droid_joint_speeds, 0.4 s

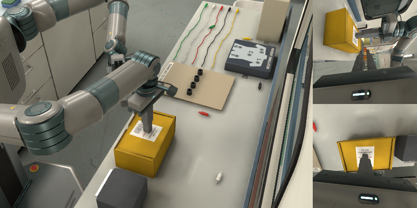R joints 107 14 -101 87 -74 84 -90, 626 -1 101, 1 0 -100, -34 -94 0, 0. L joints 94 61 -113 135 -46 -13 -145, 526 63 143, 41 -90 -14, 6 -13 99, 13. Torso joints 638. Base. Camera 849 -760 956, -18 71 -69, 97 24 0

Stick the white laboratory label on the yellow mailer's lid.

[0.04, 0.05, 0.02, 0.23, 0.01, -0.02, 0.18, 0.98, 0.00, 0.00, 0.00, 0.00, 0.00, 0.00, 0.00, 0.90, 0.000, 0.000, 0.000, 0.000]
